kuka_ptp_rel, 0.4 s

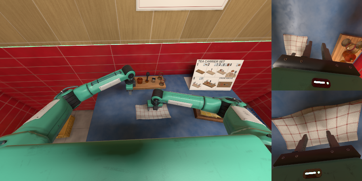R joints 49 41 -83 109 -126 81 70, 458 -160 47, 0 1 -100, 0 -100 -1, 60. L joints 57 18 -71 90 59 -97 -25, 574 22 154, 0 -1 -100, 100 0 0, 30. Torso joints 829. Base. Camera 130 -4 752, 60 -3 -80, -4 -100 0

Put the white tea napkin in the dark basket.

R: PTP_REL {A1 -1.20, A2 -0.85, A3 -1.55, A4 -3.53, A5 -1.44, A6 -2.94, A7 -1.33}
